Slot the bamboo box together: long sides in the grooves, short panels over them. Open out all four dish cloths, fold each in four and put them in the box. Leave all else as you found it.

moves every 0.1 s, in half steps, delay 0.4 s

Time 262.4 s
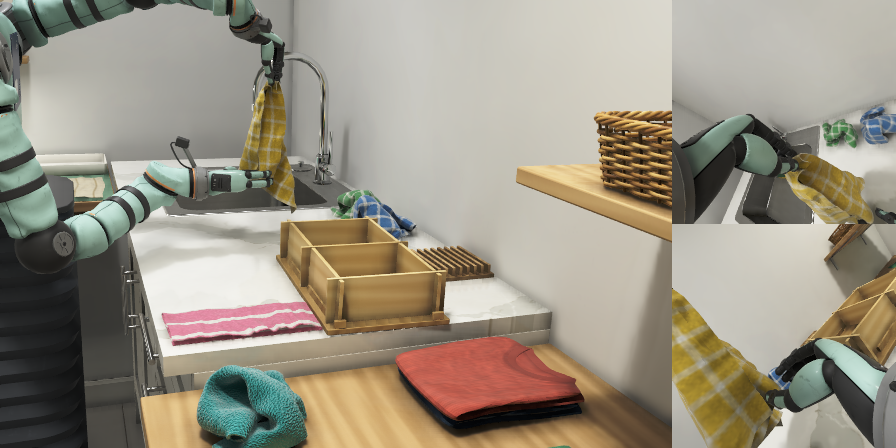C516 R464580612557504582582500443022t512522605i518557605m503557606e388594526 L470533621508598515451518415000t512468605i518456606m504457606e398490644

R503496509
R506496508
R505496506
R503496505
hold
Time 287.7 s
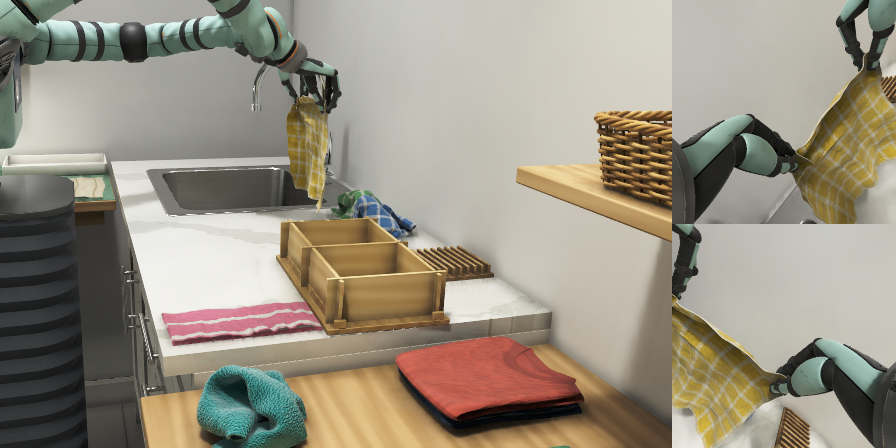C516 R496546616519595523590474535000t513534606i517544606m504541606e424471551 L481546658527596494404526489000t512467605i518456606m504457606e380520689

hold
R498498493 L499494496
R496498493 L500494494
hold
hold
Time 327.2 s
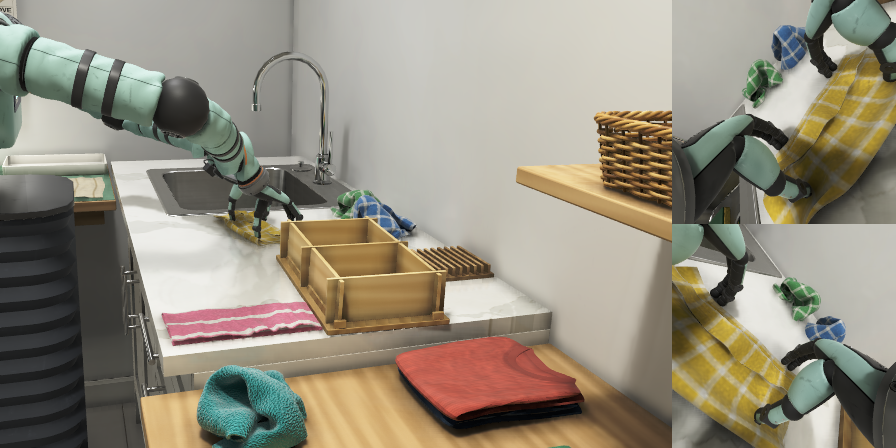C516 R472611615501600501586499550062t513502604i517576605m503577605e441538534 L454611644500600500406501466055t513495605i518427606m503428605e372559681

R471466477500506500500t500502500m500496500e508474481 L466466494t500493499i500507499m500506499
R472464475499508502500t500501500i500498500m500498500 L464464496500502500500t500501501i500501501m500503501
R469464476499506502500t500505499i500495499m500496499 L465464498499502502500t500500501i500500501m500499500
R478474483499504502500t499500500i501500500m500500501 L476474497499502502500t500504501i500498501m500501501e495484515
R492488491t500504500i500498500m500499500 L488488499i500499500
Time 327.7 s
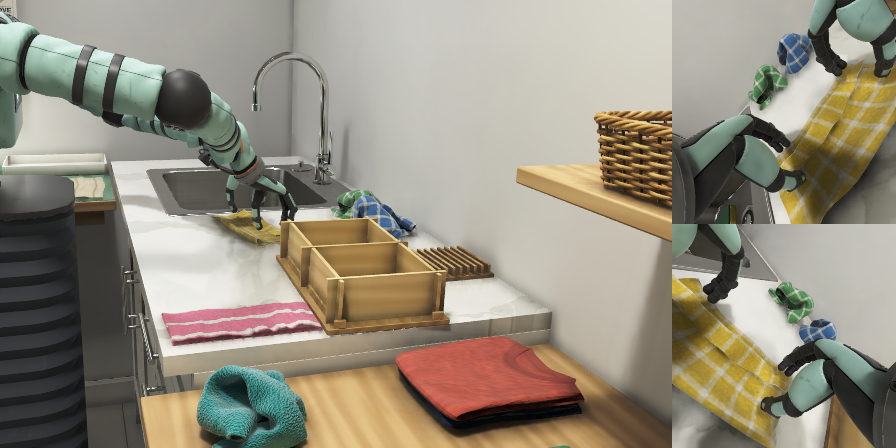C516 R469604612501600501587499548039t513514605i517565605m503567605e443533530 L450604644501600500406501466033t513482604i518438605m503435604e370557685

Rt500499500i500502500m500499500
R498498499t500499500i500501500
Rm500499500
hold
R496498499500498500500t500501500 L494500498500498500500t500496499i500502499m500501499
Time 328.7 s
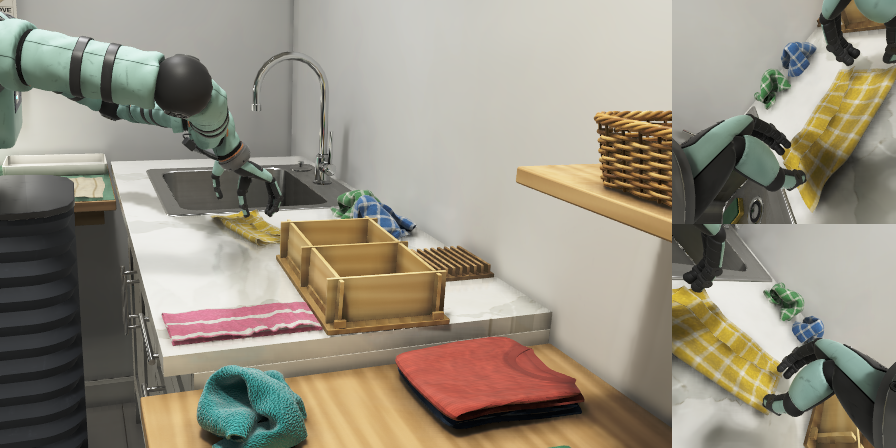C516 R463599608500600501589500546033t513517604i518562605m504563605e443530526 L444599644500600500406500466031t513482604i518439605m503438605e367555688

R495526496502492499500t500504500i500498500m500499500 L487526500502492501500
R496526499t500497501i500501500m500499500 L494526498
R498524499i500500499 L496524499
R498518499t500497500i500501500 L498518499
R498512499 L498512499
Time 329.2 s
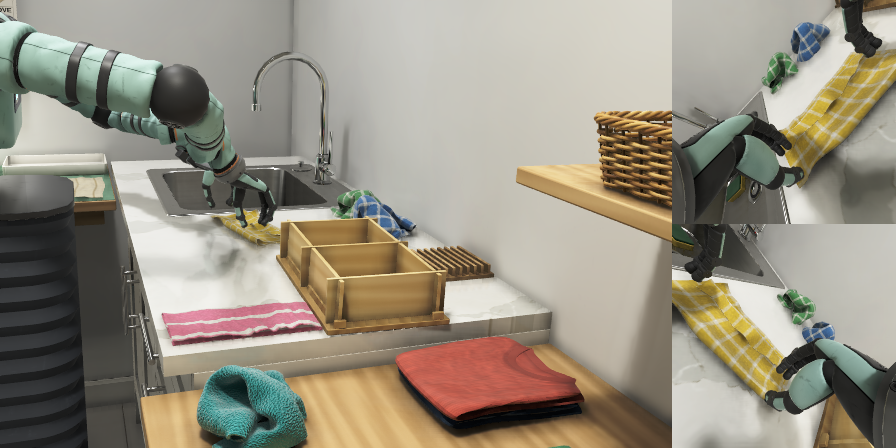C516 R461605607502600502582497557027t513521604i518560606m504561605e443535523 L438606645503600502412503453029t513481605i518439606m503440605e363561687

R498506499 L498506499
R498502499i500499500 L498502499
hold
Lm500500501
Li500501500
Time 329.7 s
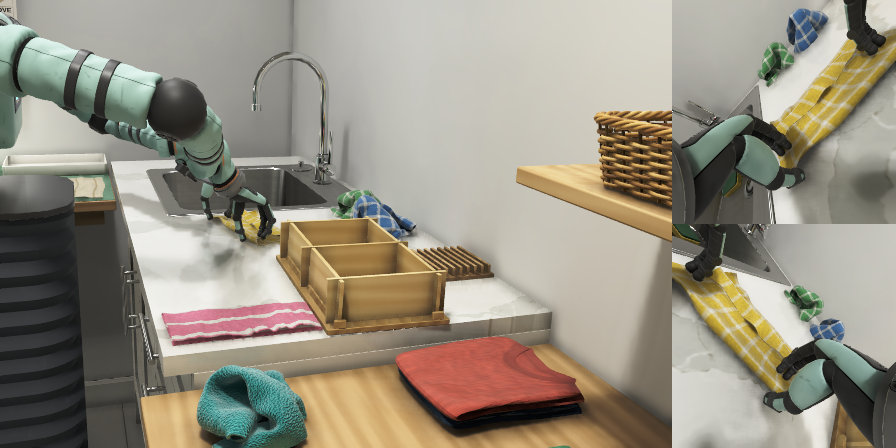C516 R461611607503600502581496558029t513519604i518561605m504560605e442538524 L437611646503600502412503452029t513481605i518439606m503440605e362563686

Li500501499
Rt500505500i500496500m500495500 Lt500494499i500507499m500505500
Lt500494500i500506500
Ri500496500m500495500 Lm500505500
Rt500504500i500495500m500495500 Lt500496500i500505500m500504500
Rt500504500m500495500 Lt500496500i500506500m500505500
Ri500495500m500495500 Lt500495500i500506500
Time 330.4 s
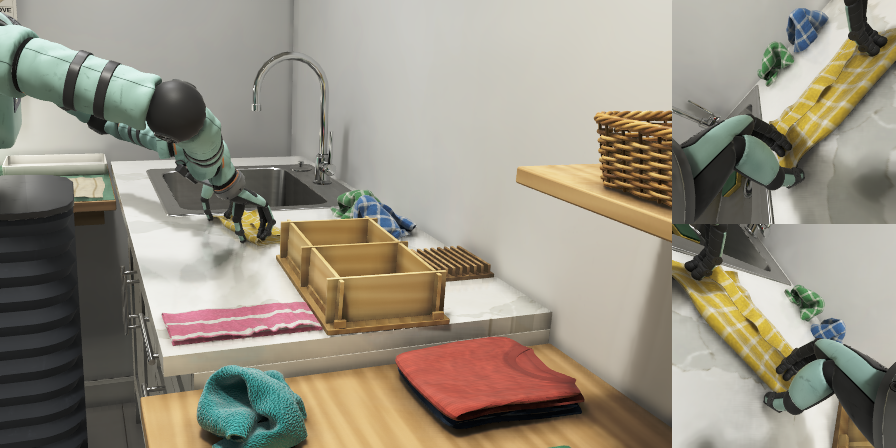C516 R461612607503600502581496558023t513522604i518557605m504557605e442538524 L438611646503600502412504453021t513478604i518444605m503443605e362563686

Rt500504500i500495500m500495500 Lt500495500i500506500m500504501
Rt500504500i500495500m500495500 Lt500494499i500507499m500504500
R499500498t500505500i500495500m500495500 Lt500493499i500508499m500505500
Rt500506500i500494500m500495500 Li500507499m500505500
Rt499506500i500494500m500495500 Lt499494500i500507499m500505500
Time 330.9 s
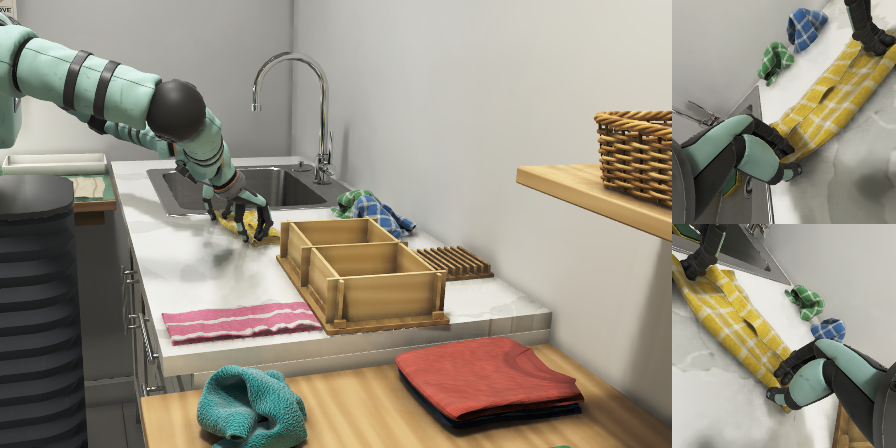C516 R461612607503600502581496558012t513526605i518551605m504550605e442538524 L438611646503600502412504452012t513474605i518450606m503449605e362563686

Rt499507499i500493499m500495500 Lt500499500i500507498m500506500
Rt499508499i500492498m500494500 Lt500496499i500504499m500502499
Rt500504499i500493498m500494500 Lt501490497i499506498m500503499
Rt500509498i499494498m500498499 Lt501485495i499507497m500503498
Rt501514496i498492497m500497498 L498502499t501485495i499508497
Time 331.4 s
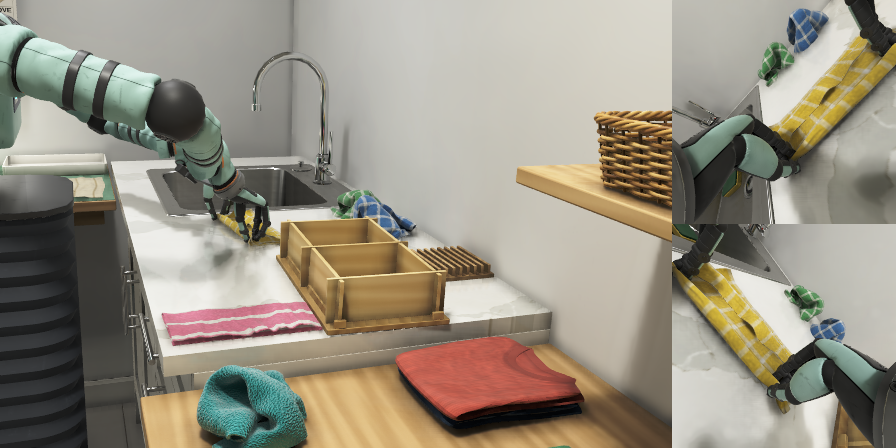C516 R461611607503600502581496558003t513529606i518545606m504544606e442538524 L437611646503600502412504453003t513472606i518457606m503455606e362563686

Rt501517495i498491496m500496497
hold
hold
hold
R500496500 L498498499
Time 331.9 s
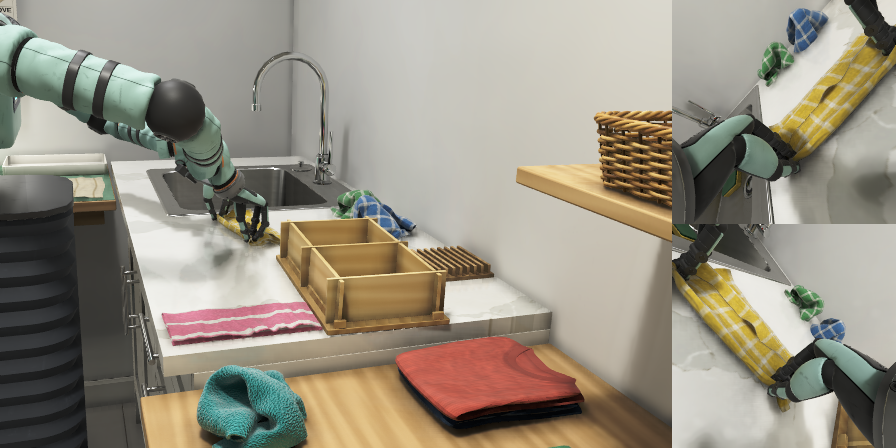C516 R461611607503600502581496558000t513531606i518543606m503541605e442538524 L437611645503600502412504452001t513471605i518459605m503455605e362563686

R500492500 L500494500
R500486500 L502486501
R501478498500502500500 L502478501
R502468499501504498500e506476502 L506468502501502498500e510480509
R506460500501504498500 L512460503501506498500
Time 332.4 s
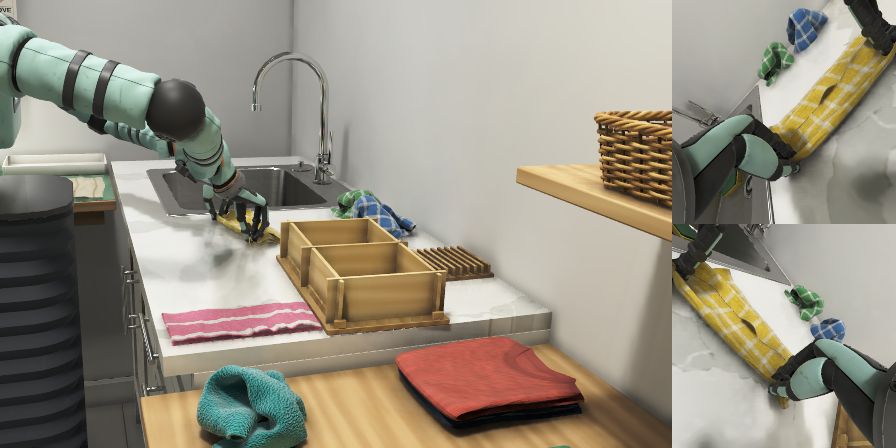C516 R461611607503600502581496558000t513532606i518543606m503540605e442538524 L438611646503600502412503452000t513470605i518459605m503456605e362563686

R510456501501504498500 L515454505501506498500
R512454501501506498500 L519454508501506498500
R510454501501506498500 L519454508501506496500
R511454499501506498500 L519452506501506496500
R511452499502506499500 L519452506501506498500
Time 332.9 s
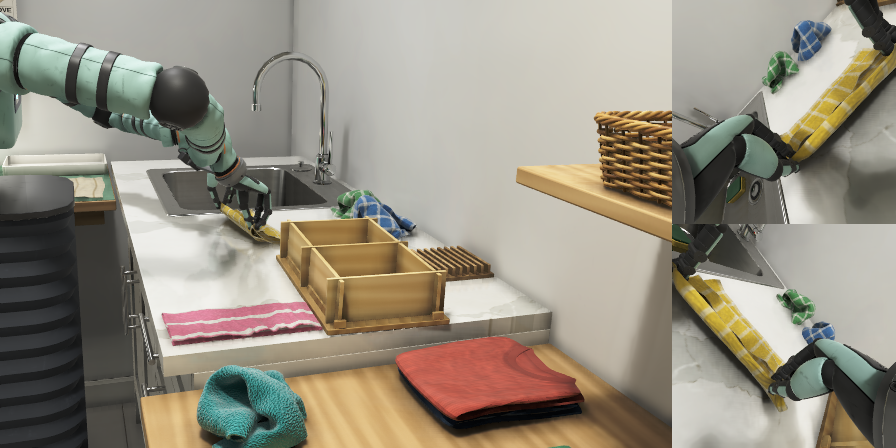C516 R463603607504600503583495556000t513532605i518543606m503540605e443532523 L441603647504600502411504455000t513470605i518459605m503457605e364558688

R511454499501508498500 L519454506501506498500
R511454499501508498500 L520454504502506499500
R511454497501508498500 L520454504502506499500
R512456495501508498500 L520454502501506498500
R512456495501508498500 L520456502501506498500
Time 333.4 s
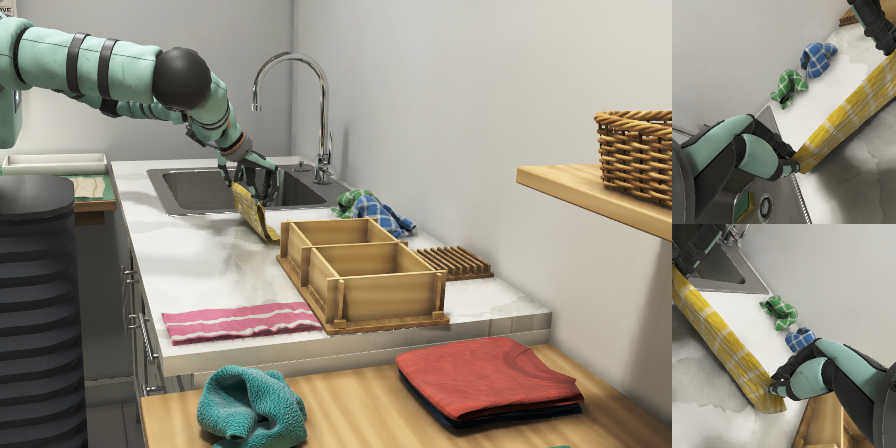C516 R467590608506600503586493550000t513532605i518543606m503540605e444525523 L447590649506600502408507461000t513470605i518459605m503457605e368552690

R512454495501508498500e501468504 L520456502501506498500
R510456495500508500500 L520454502501506498500
R507464496500508500500 L516464501
R507472498 L510472501500504500500
R502484499 L504484499
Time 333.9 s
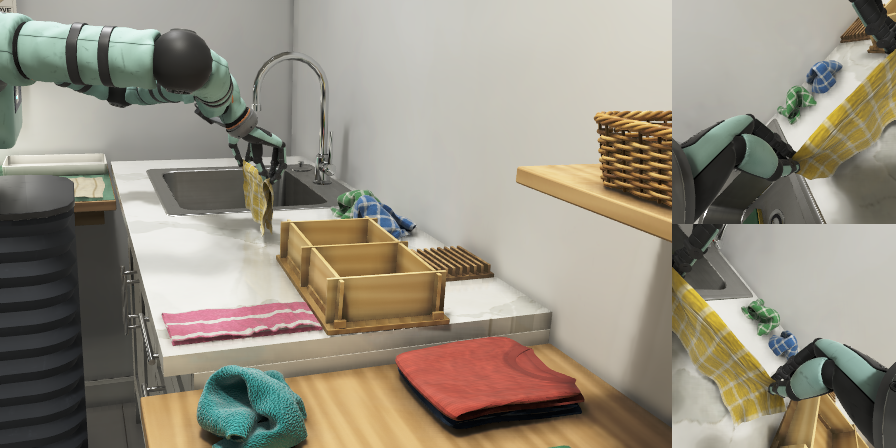C516 R470578607508600504590492543000t513532605i518543606m503540605e444518522 L453578649508600503406508466000t513470605i518459605m503457605e372545690

hold
hold
hold
hold
hold
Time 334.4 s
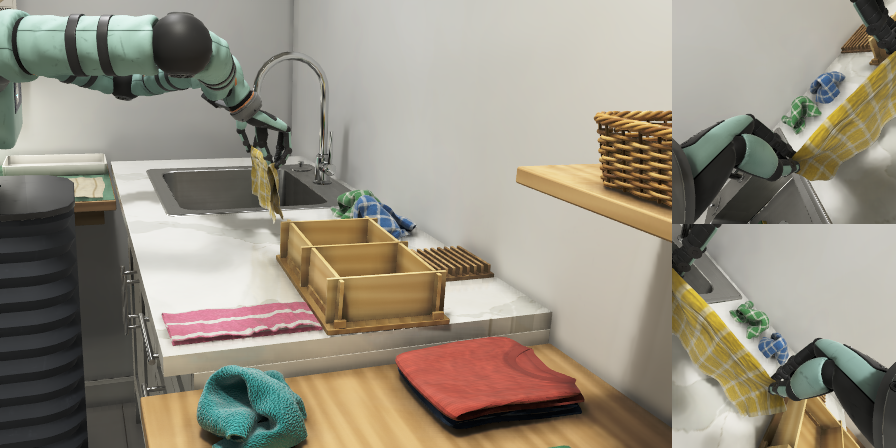C516 R472573607508600503591492540000t513532605i518543606m503540605e444514522 L456573650508600503405508469000t513470605i518459605m503457604e374542689

hold
hold
hold
hold
hold
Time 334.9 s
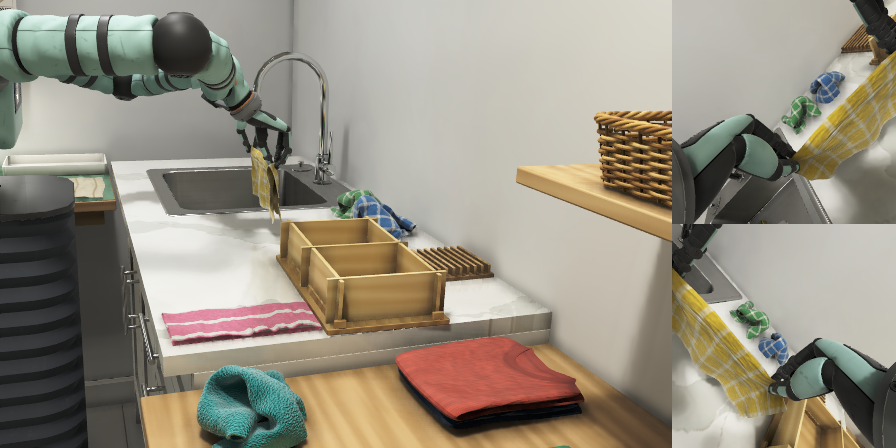C516 R472573607508600503591492540000t513532605i518543606m503540605e444514522 L456573650508600503405508469000t513470605i518459605m503457604e374542689

hold
hold
R499506498501502498500 L498506499501500498500
R499518498501502496500 L498518499501500496500
R498532499504500495500 L498530499502500494500
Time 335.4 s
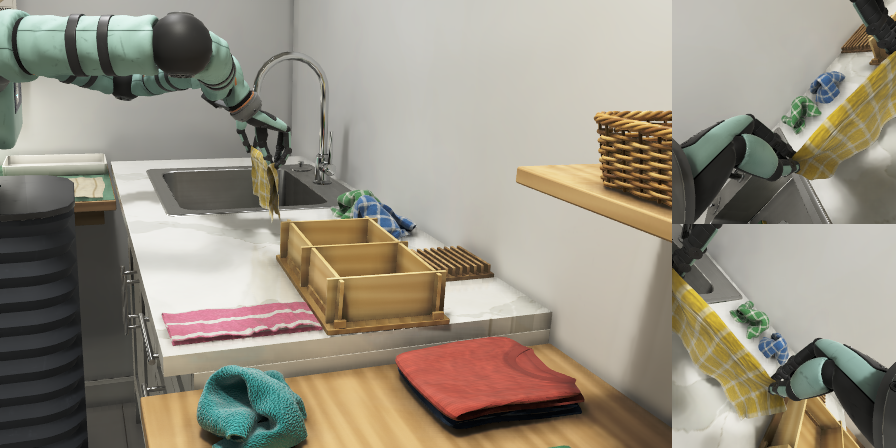C516 R472573607508600503591492540000t513532605i518543606m503540605e444514522 L456573650508600503405508469000t513470605i518459605m503457604e374542689

R497540497504500495500 L496540499502500494500e490520497
R492538493502500494500 L490538497502500494500
R483534493502500492500 L483532493502500492500
R474526490504500493500 L474526490502500492500
R467520486504500495500 L465520485502500494500
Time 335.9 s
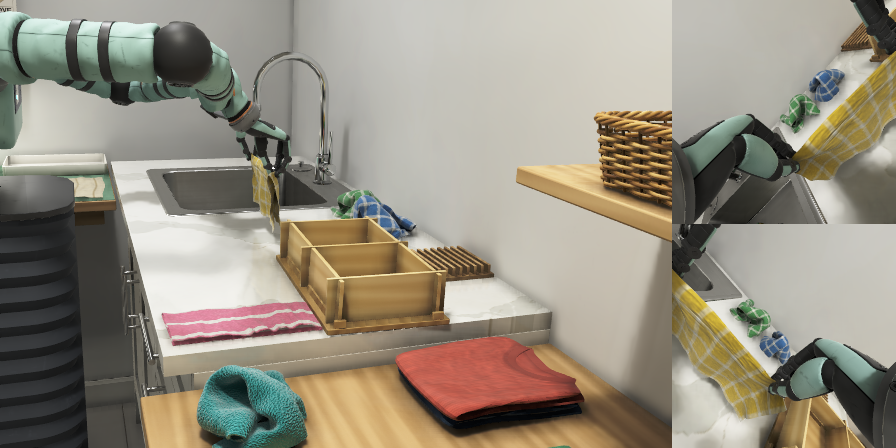C516 R472580607511599505591488539000t513532605i518543606m503540605e444519523 L456580650511599504406512469000t513470605i518459605m503457604e372546689

R463518483502500494500 L463518485504500495500
R463518483502500492500 L463518485504500493500
R465522485504500493500 L465522485502500492500
R465526485504500493500 L464526487502500492500
R467528486502500492500e495530494 L464528487502500492500
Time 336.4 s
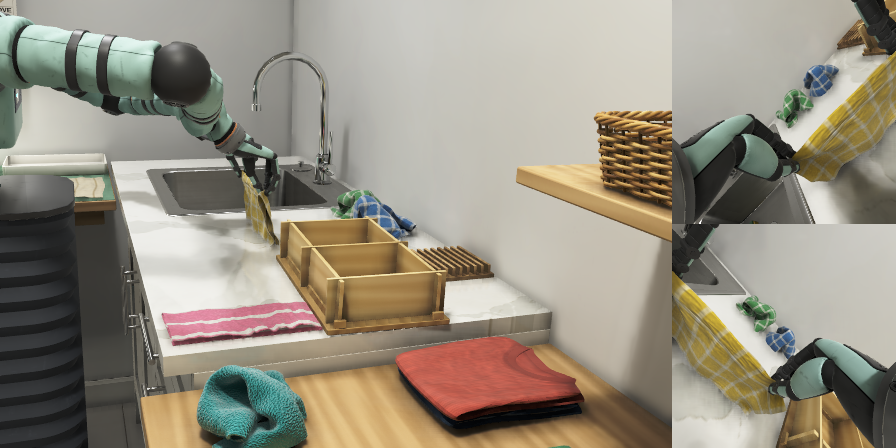C516 R465588604517598507590482539000t513532605i518543606m503540605e444526520 L449588647518598506407519469000t513470605i518459605m503457604e366553690

R467530486503500490500e495530496 L467530486503500490500
R465530485505500491500e493534496 L467530486505500491500
R467530486505500491500e491538495 L467530486505500491500
R467530486503500490500e490538499 L467530486503500490500
R467530486504500493500e488538499 L466530488502500492500
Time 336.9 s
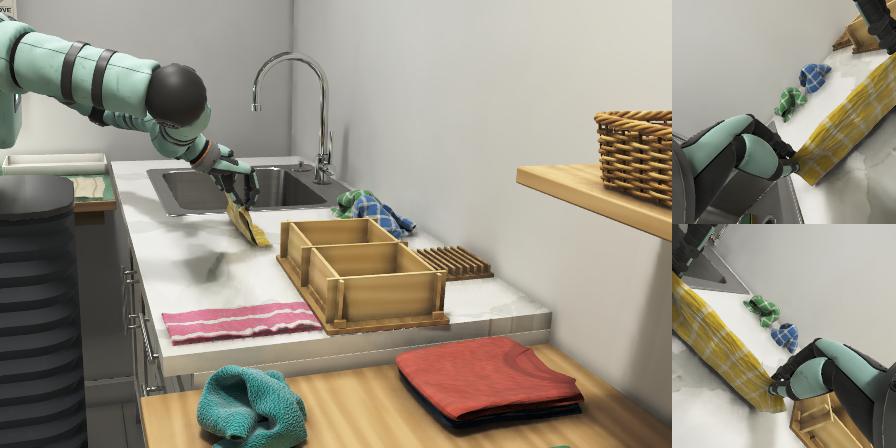C516 R456596601525596510588473538000t513532605i518543606m503540605e443534519 L440596644526596508409527470000t513470605i518459605m503457604e359560690

R467530486504500493500e488538497 L466530488502500492500
R469528487502500492500e486538498 L469528487503500490500
R474524490502500492500e488532499 L474524490504500493500t501487496
R479520492504500495500 L479520492504500495500
R485514494501500496500 L485514494501500496500
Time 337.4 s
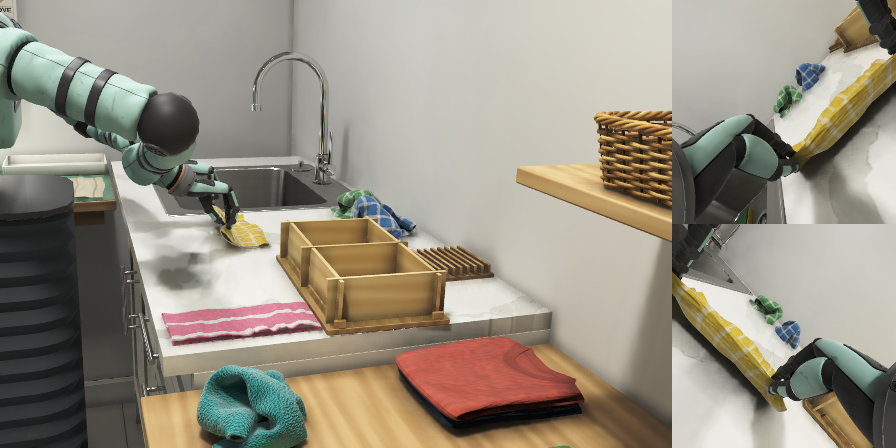C516 R448604597532594514586465537000t513532605i518543606m503540605e440545518 L431604640534594511411535470000t513470605i518459605m503457604e351567689

R489508495501500496500 L488508497
R495504496 L494502498501500498500m501502499
hold
L498498499
hold
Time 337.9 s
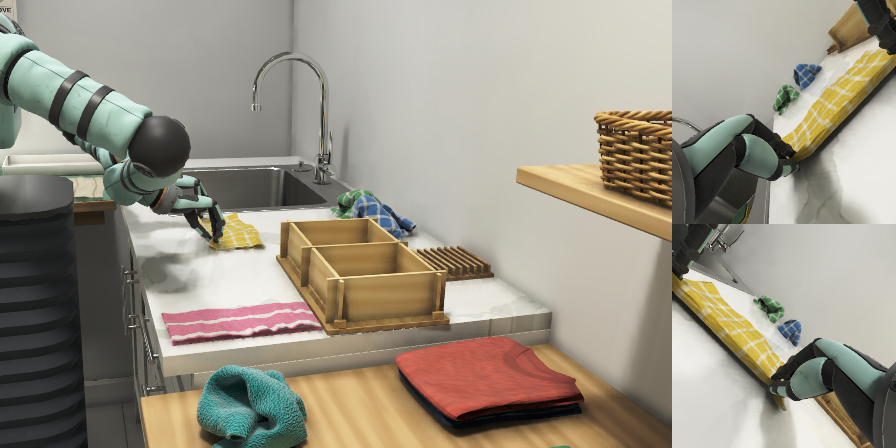C516 R443610596537591516584459536000t513532605i518543606m503540605e437552517 L427610639538592512413540471000t513470605i518459605m503457605e346571687

hold
Ri499490496 Li498507497
Rt500504498i500498499m501505500 L498496499t501494498i499500500m499496501
R497496497t499488499i501515501m500518501 Lt500507499i500486501m499486501
Rt499477500i500523501m500527501 Lt500516500i500477501m500480501
R498498499t500476499i500525499m500521500 Lt500518500
Rt500484499m501515499 Lt500512500i500486499m500490500
Rt500486499 Lt500510500i500495499
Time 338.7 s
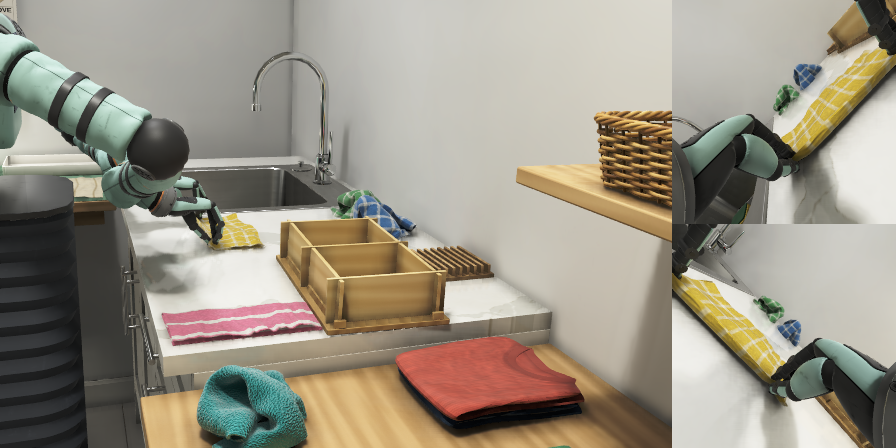C516 R442610595537591516584459536003t513531605i518546606m503546605e437552517 L426610639539591513413541471003t513470604i518455606m503452605e346571687

Rt500486500 Lt500510500i500498499
Rt500485500m500501500 Lt500511501
Rt500485500 Lt500511501
Rt500485500 Lt500511501
Rt500485500 Lt500511500
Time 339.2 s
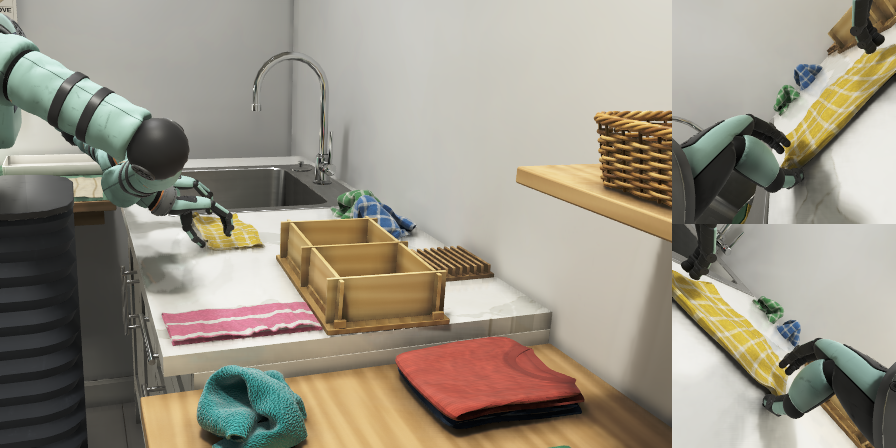C516 R443610596537591516584459536043t513515603i518571605m504571605e437552517 L427610639539591513413541471034t513482604i518435605m503435606e346571687

Rt500485500 Lt500512500
R496504499t500484500 L497502497
R495502496 L495500496t500512500
R491502495 L491498495
R487500494t500485499 L487496494e499496504
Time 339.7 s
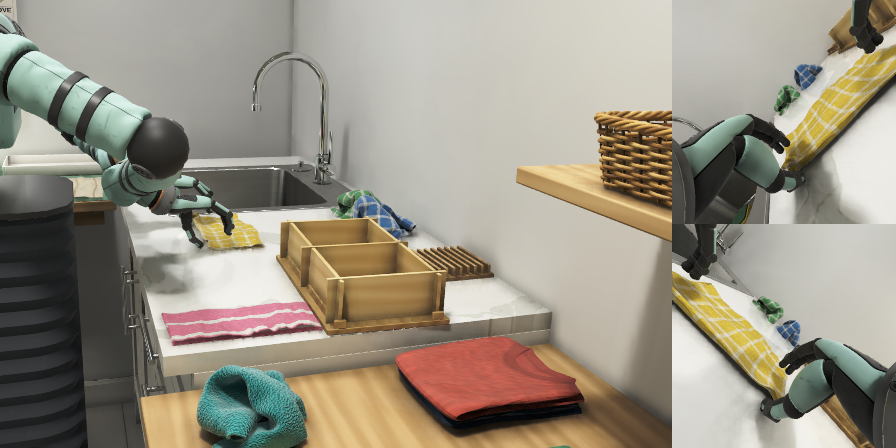C516 R443609596537591516584459536048t513511604i518571605m504571605e437551517 L427609639539591513413541471037t513485604i518435605m503435606e346571687

R481494492 L481492492t500509501
R479488492500498500500 L479486494499502502500
R485480495497492503500t500493499 L482476497498506506500t500502501
R494470500495486509500t500504500e520454497 L489470503497510510500t500494500
R505464506492482512500t500511501e528430498 L495464511496512513500t500491500
